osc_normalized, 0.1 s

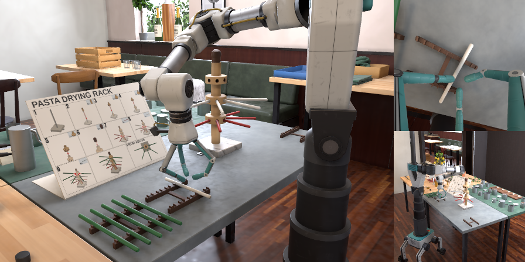R 361 -72 22, -6 -11 -99, -48 -87 13, 25, tips 0 -19 167, 16 10 168, -16 9 168. Base. Camera 81 817 470, 26 -92 -29, -96 -27 -1

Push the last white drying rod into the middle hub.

[-0.003, -0.001, -0.006, 0.000, 0.000, 0.000, 0.72, 0.000, 0.000, 0.000, 0.000, 0.000, 0.000, 0.000, 0.000, 0.000, 0.000, 0.000, 0.000]
